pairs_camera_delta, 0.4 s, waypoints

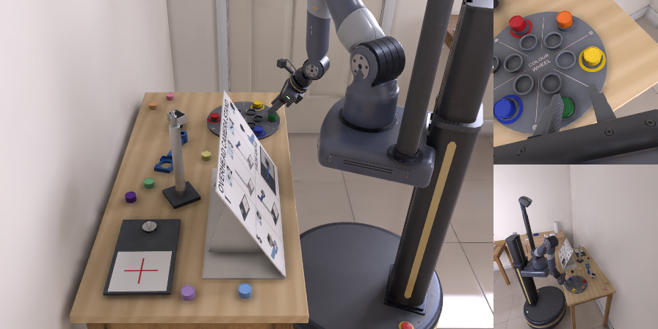R 91 -196 1692, -56 48 68, 31 -64 71, 40. Base. Camera 898, 0 -80 -60

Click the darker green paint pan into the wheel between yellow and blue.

position x=+1 y=+12 z=+9 rotation rx=+0.2 ry=+0.1 rz=+0.0 | base forward=+0 left=+0 turn_left=+0.0
